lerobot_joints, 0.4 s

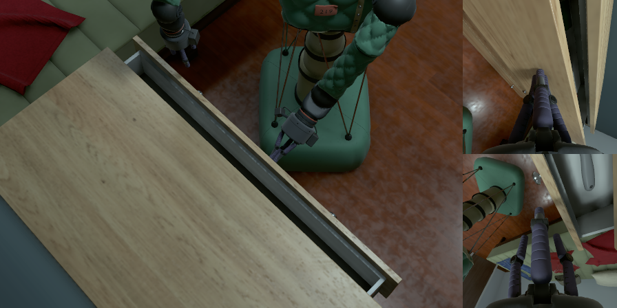R joints 49 17 32 101 -32 26 -65, 289 -456 207, -9 10 -99, 70 -70 -14, 57. L joints -15 79 25 72 -18 -38 76, 575 -193 93, 57 -58 -58, 47 -35 81, 2. Torso joints 354. Camera 1387 -251 1833, -43 -3 -90, -3 100 -2
{"right_j1.pos": 48.8, "right_j2.pos": 16.6, "right_j3.pos": 32.2, "right_j4.pos": 101.2, "right_j5.pos": -31.9, "right_j6.pos": 26.2, "right_j7.pos": -64.7, "right_grip.pos": 56, "left_j1.pos": -14.7, "left_j2.pos": 79.0, "left_j3.pos": 25.3, "left_j4.pos": 71.6, "left_j5.pos": -17.9, "left_j6.pos": -37.9, "left_j7.pos": 76.0, "left_grip.pos": 2, "t1.pos": 354.2}

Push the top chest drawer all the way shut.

{"right_j1.pos": 48.8, "right_j2.pos": 16.6, "right_j3.pos": 32.1, "right_j4.pos": 101.2, "right_j5.pos": -31.7, "right_j6.pos": 26.2, "right_j7.pos": -64.9, "right_grip.pos": 56, "left_j1.pos": -19.6, "left_j2.pos": 90.8, "left_j3.pos": 16.1, "left_j4.pos": 55.5, "left_j5.pos": -18.4, "left_j6.pos": -25.5, "left_j7.pos": 82.2, "left_grip.pos": 0, "t1.pos": 354.1}
